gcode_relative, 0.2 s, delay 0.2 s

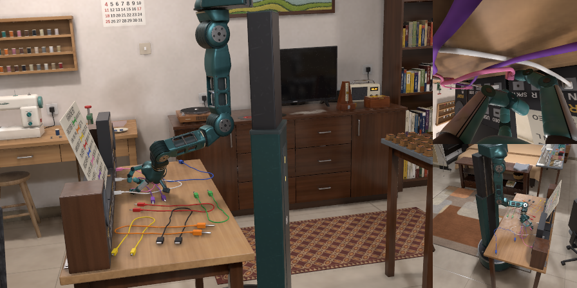R 435 56 27, 81 -12 -58, 45 77 46, 40, tips 0 30 107, 24 14 152, -24 14 152. Base. Camera -365 1795 628, 24 -94 -23, -97 -24 -5

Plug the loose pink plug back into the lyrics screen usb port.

G91 G1 X0.2 Y0.0 Z7.8 A5.9 B3.7 C0.2 S40.0
